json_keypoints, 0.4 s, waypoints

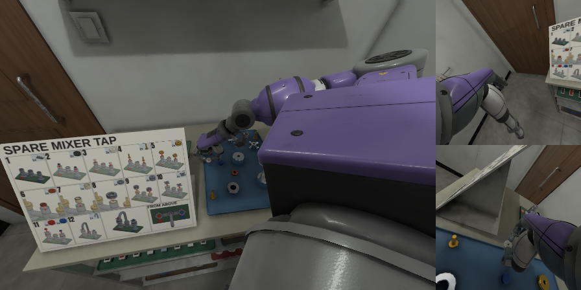R 336 -368 74, 0 0 -100, 92 40 0, 6, tips 18 32 106, 18 61 108, 6 44 65, -10 41 59. L 401 291 319, 0 0 -100, -100 0 0, 96, tips 15 12 123, 21 -106 124, 4 -106 125, -13 -107 122. Base. Head -59 43. Camera 123 -72 485, 37 -64 -68, -86 -51 0
{"right": {"points": [336.0, -367.3, 194.0, 324.3, -372.7, 74.0, 347.8, -362.5, 74.0], "thumb": [17.7, 31.8, 106.2], "index": [18.2, 61.0, 107.8], "middle": [6.1, 43.7, 65.3], "ring": [-9.7, 41.4, 58.8]}, "left": {"points": [401.0, 291.1, 439.4, 343.2, 290.8, 319.3, 459.2, 290.8, 319.5], "thumb": [15.1, 12.0, 123.1], "index": [21.1, -105.7, 124.2], "middle": [4.0, -106.2, 125.3], "ring": [-12.5, -106.9, 121.5]}, "base": [0.0, 0.0, 0.000], "head": [-1.038, 0.742]}

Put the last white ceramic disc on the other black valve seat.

{"right": {"points": [491.2, -400.5, 243.0, 479.7, -400.2, 123.0, 501.9, -401.6, 123.0], "thumb": [17.5, 33.4, 104.7], "index": [18.1, 57.2, 106.4], "middle": [6.1, 43.8, 65.3], "ring": [-9.6, 41.5, 58.8]}, "left": {"points": [401.3, 291.3, 439.4, 343.5, 290.9, 319.3, 459.5, 290.9, 319.5]}, "base": [0.2, 0.1, 0.000], "head": [-1.037, 0.742]}
